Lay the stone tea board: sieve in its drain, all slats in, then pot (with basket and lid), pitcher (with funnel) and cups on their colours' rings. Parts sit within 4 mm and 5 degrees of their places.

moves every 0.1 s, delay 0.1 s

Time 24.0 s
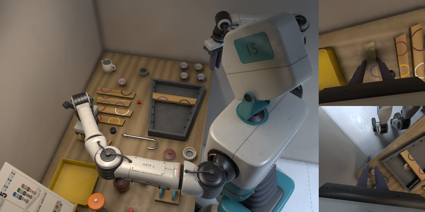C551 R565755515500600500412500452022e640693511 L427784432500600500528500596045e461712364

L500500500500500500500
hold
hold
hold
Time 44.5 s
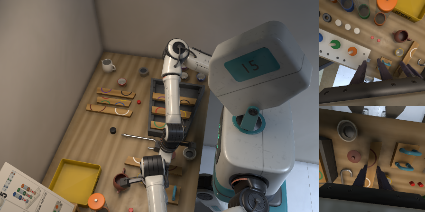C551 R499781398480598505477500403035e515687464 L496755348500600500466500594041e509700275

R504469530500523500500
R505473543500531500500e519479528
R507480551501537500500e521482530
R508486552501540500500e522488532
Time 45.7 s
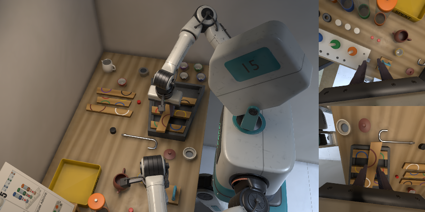C551 R508764456508598519407500536035e543676501 L496755348500600500466500594041e509700275

R507499544501542500500e528515527
R507500545501542500500e530521528
R507501547501542500500e531526527
R507502549501541500500e533527524
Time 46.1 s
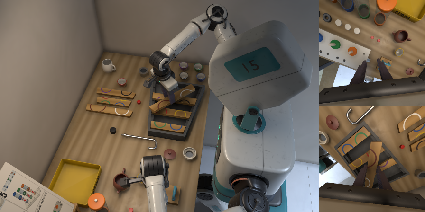C551 R511764475518598510448500586035e556683513 L496755348500600500466500594041e509700275

R507504551501539500500e533524519
R507507550501535499500e528518513
R505509546501529500500e524518510
R503512534501520500500e515518507
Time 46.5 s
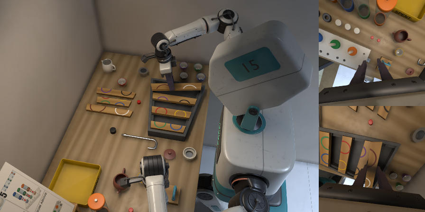C551 R515766498521598499504501600035e570693522 L496755348500600500466500594041e509700275

R502513520501511500500
R500509509501504500500
R499503503
R500500501500500500500
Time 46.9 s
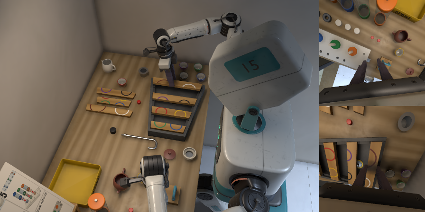C551 R516771506521598496519500598035e575699524 L496755348500600500466500594041e509700275

R500500500
hold
hold
hold
R500505499
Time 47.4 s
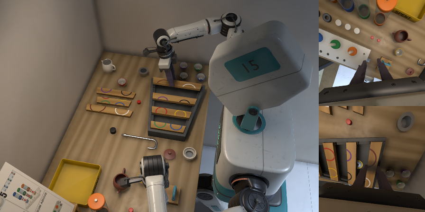C551 R516771506521598496519500598035e575699524 L496755348500600500466500594041e509700275

R500510499500499500500
R500510500
R500507500
R500504500
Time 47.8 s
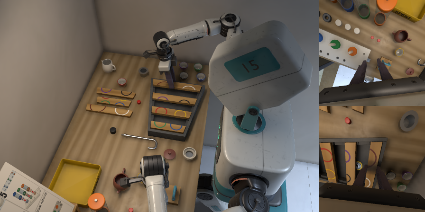C551 R516775505521598496518500598035e575700524 L496755348500600500466500594041e509700275

R500502500500500500510
R500501500500500500506
hold
hold
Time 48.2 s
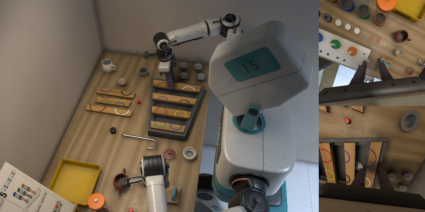C551 R516775505521598496518500598045e575700524 L496755348500600500466500594041e509700275

hold
hold
hold
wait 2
R499493499
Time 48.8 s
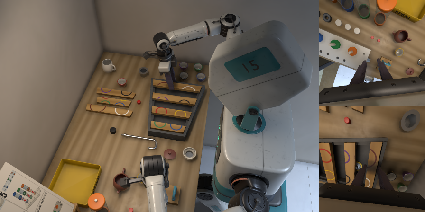C551 R516775505521598496518500598041e575700524 L496755348500600500466500594041e509700275

R496486498500500501504
R483485492
R469488485500500502500
R460492480501500503500
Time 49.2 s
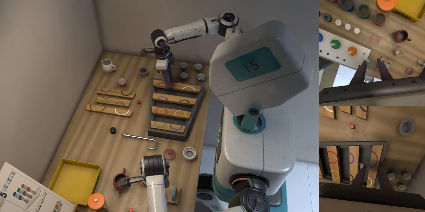C551 R510770503519598496518500598044e572698523 L496755348500600500466500594041e509700275

R456495479501500504500
R455498478501500504500e462488482
R454500478500500504500e464490480
R454501478500501505500
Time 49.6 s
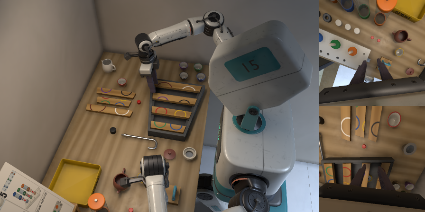C551 R491768494514599498518500598045e555693516 L496755348500600500466500594041e509700275

R454501479501501505500
R455501479501500505500
R454503478501500506500
R455504479501500505500
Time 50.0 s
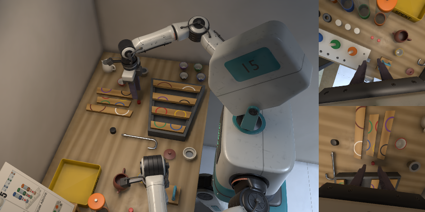C551 R470769484508600498519500598045e539692506 L496755348500600500466500594041e509700275

R455505479501500505500
R457508480501500504500
R461511482501500504500
R472513487
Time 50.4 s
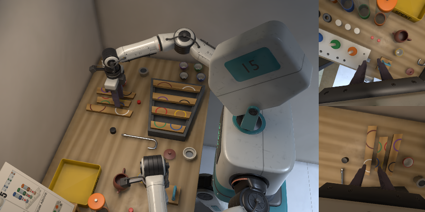C551 R451772475502600499519500598045e524695492 L496755348500600500466500594041e509700275

R483513493
R492508498
R497503500
R499501501500500501500
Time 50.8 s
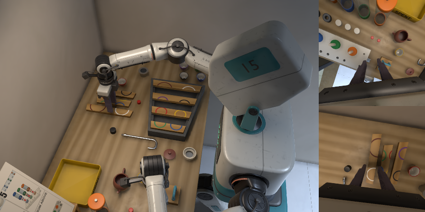C551 R444776472501600500519500598045e518701483 L496755348500600500466500594041e509700275

hold
hold
hold
R501509500
